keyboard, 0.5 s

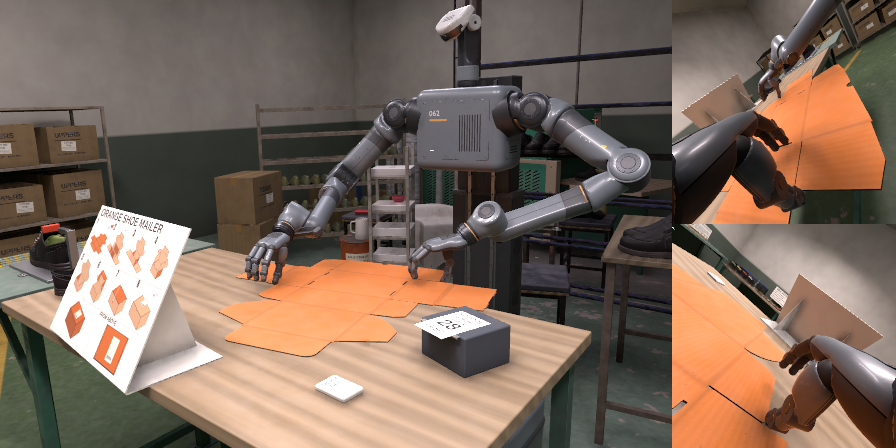R -196 427 1361, -19 91 -37, -39 -41 -82, 63, tips 15 8 123, 27 87 125, 6 87 125, -16 87 121. L 230 438 1366, -30 96 1, 96 30 0, 66, tips 16 -4 123, 27 -87 125, 6 -87 125, -16 -87 121. Base. Camera 1239, -1 21 98, 100 4 0

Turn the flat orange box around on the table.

R> d10 s4 q1 z5 thumb 2 -1 0 L> d7 s37 q4 x18 thumb 0 -3 1
